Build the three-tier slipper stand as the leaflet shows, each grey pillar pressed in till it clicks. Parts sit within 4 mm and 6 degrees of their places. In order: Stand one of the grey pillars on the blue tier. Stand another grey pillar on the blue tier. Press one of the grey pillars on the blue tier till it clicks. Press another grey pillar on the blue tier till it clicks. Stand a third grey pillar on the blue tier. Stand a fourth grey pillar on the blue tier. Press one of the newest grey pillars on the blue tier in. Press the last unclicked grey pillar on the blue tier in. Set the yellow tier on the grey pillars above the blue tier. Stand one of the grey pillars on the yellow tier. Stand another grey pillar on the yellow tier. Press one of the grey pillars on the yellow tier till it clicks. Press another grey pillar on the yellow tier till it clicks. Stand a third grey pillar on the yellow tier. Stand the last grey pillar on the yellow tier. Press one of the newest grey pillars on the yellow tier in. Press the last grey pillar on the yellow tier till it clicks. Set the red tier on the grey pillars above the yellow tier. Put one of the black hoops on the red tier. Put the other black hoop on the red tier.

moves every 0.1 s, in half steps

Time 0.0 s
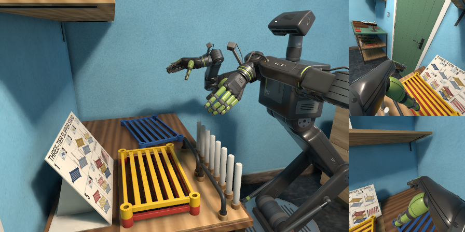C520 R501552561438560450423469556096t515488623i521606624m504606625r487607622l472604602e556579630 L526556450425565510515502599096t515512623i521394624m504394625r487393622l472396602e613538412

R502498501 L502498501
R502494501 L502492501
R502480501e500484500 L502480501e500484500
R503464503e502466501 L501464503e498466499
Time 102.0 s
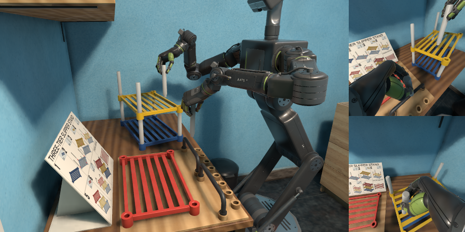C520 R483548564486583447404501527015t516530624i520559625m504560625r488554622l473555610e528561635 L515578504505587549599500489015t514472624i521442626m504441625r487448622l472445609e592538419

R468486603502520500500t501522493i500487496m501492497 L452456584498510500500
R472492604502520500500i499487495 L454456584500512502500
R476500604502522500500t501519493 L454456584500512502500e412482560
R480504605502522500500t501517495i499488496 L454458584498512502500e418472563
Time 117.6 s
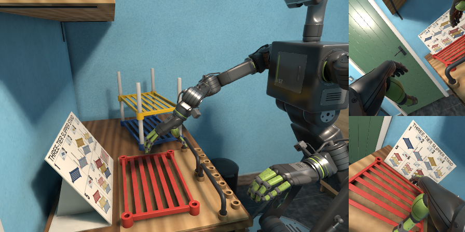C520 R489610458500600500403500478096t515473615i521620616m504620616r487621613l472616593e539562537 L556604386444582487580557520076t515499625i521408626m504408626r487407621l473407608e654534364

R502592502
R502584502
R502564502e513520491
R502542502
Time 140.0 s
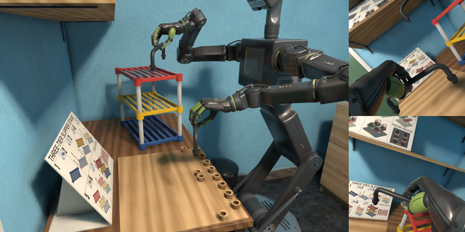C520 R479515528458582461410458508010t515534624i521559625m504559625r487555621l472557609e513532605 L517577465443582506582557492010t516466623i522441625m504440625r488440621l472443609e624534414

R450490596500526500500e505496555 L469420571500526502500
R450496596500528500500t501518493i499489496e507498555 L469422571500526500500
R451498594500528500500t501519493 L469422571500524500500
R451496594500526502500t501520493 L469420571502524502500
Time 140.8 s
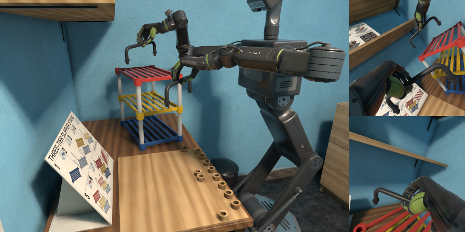C520 R455515569446582481420458543010t515534624i521559625m504559624r487555621l472557609e517532626 L502544496449582526573557463010t516466623i522441625m504440625r488440621l472443609e598522417

R453496594500528502500e511498531 L469424569502524502500
R453498594500526500500t502519493i499489496m500494497e509496527 L469424571500526502500
R451496592500526500500e508496523 L468430577500528500500
R451498592500528502500e506496517 L466438583502528500500
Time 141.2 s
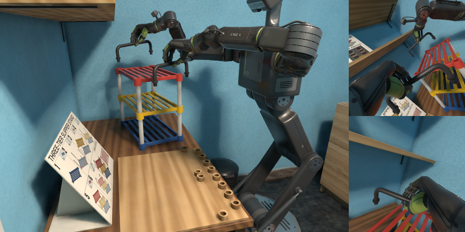C520 R444515589443582492431458559010t515534624i521559625m504559624r487555621l472557609e519531632 L495529513455582536564557449010t516466623i522441625m504440625r488440621l472443609e585508425

R451496592500528502500 L461454587502530500500
R451498594500528500500 L457466590502532502500
R451500592500526500500 L457484594500534500500
R459502592500526502500 L459492594500534500500
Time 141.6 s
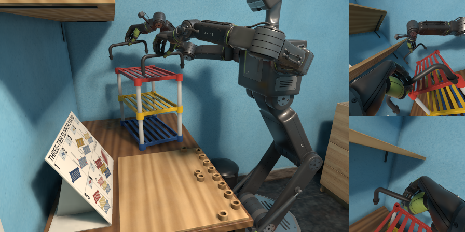C520 R432515610443582504444458571010t515534624i521559625m504559624r487555621l472557609e520530634 L485523533466582545550557434010t516466623i522441625m504440625r488440621l472443609e566509438

R483512593500526502500 L461498595502532502500
R509524593500524502500e519510536 L466504585502530502500
R534538584500520502500e531520553 L478518558500520502500
R546546567500516500500 L491528527500510502500
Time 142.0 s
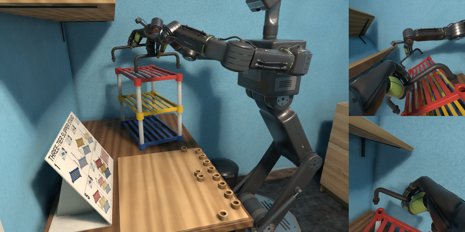C520 R434523630444582513457458580010t515534624i521559625m504559624r487555621l472557609e524532642 L478526549475582551537557426010t516466623i522441625m504440625r488440621l472443609e550519454

R539546538502510500500 L501520506
R519536512
R506522501
R502506500
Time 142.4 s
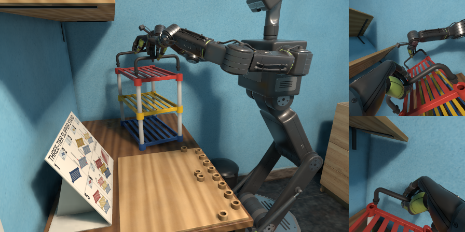C520 R437530634444582515459457581010t515534624i521559625m504559624r487555621l472557609e529537648 L478528549475582551536557426010t516466623i522441625m504440625r488440621l472443609e549522455

hold
hold
hold
hold
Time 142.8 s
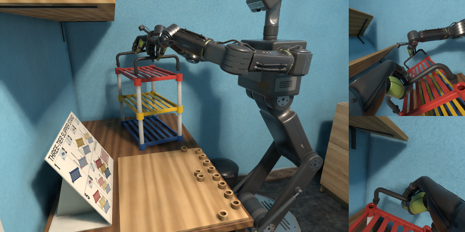C520 R437530634444582515459457581010t515534624i521559625m504559624r487555621l472557609e529537648 L478528550475582551536557426010t516466623i522441625m504440625r488440621l472443609e549522455

hold
hold
R504498496 L504498496
R505496492 L505498494
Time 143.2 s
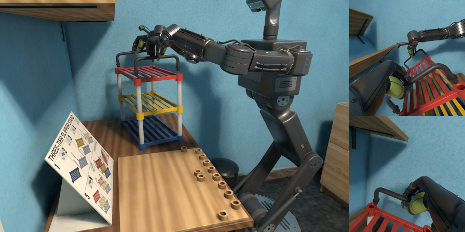C520 R437530634444582515459457581010t515534624i521559625m504559624r487555621l472557609e529537648 L478528549475582551536557426010t516466623i522441625m504440625r488440621l472443609e549522455

L505498494
R505496494500500500500
hold
hold
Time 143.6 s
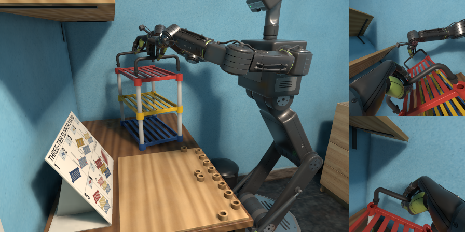C520 R437530633445582515459457581010t515534624i521559625m504559624r487555621l472557609e529537647 L478528549475582551536557426010t516466623i522441625m504440625r488440621l472443609e550522455

R504498502494496503500 L508508497t501482493i499513495e502498496
R504498504487490505500 L512516497498500502500
R506498503487490505500 L510516497
R506498503489492505500 L508514499
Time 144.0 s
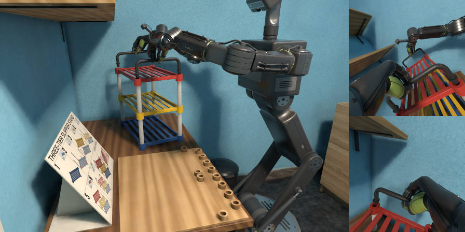C520 R438530634442581506456463582010t515534624i521559625m504559624r487555621l472557609e531538650 L479531549474582550536557426010t516466623i522441625m504440625r488440621l472443609e551522453

L504516496
R502498498498498502500 L502514498t501480493r499501500
L502514498
R504496498 L504512498
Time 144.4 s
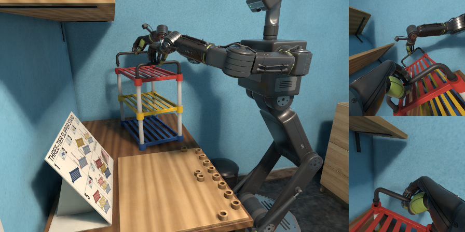C520 R437531634441580503455464582010t515534624i521559625m504559624r487555621l472557609e532539652 L479535549474582551536557426010t516466624i522441625m504440625r487441621l472443609e551524453

L504508498
hold
Lt501482493r500502500
hold
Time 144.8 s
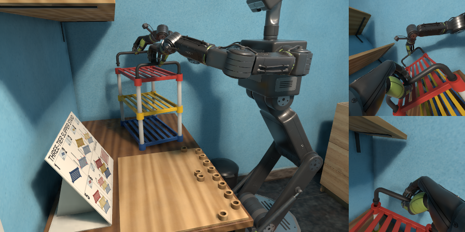C520 R438530634441580503455464582010t515534624i521559625m504559624r487555621l472557609e532539652 L479535549474582551536557426010t516466624i522441625m504440625r487441622l472443609e551525453

hold
hold
R502506498500498502500
R500516500
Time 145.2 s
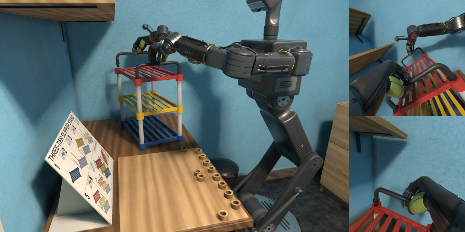C520 R437532634440580502454464581010t515534624i521559625m504559624r487555621l472557609e533539652 L479535549474582551535557426010t516466624i522441625m504440625r487441622l472443609e551525453

R500520502
R500518500
R502518498 Lt500481493m501506498r501503499
R504514496
